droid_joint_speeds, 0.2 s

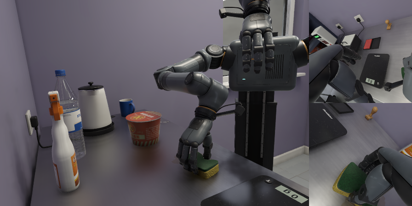R joints 52 56 -48 89 -140 80 -110, 640 -225 22, -1 1 -100, 87 -50 -1, 44, tips 17 10 124, 26 71 125, 6 70 125, -14 66 122. L joints 105 32 -67 70 -108 87 -120, 599 -92 300, 0 0 -100, -100 0 0, 96, tips 17 13 122, 29 -106 123, 6 -107 125, -18 -107 121. Torso joints 678. Camera 1204 -144 339, -92 -33 -22, -33 94 -7

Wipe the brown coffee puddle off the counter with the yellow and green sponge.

[0.11, 0.09, 0.08, -0.11, 0.15, 0.01, -0.19, 0.69, 0.000, 0.000, 0.000, 0.000, 0.000, 0.000, 0.000, 0.000, 0.000, 0.000, 0.000, 0.000, 0.00, 0.02, 0.01, 0.05, 0.00, 0.01, 0.02, 0.00, 0.000, 0.000, 0.000, 0.000, 0.000, 0.000, 0.000, 0.000, 0.000, 0.000, 0.000, 0.000, 0.000]
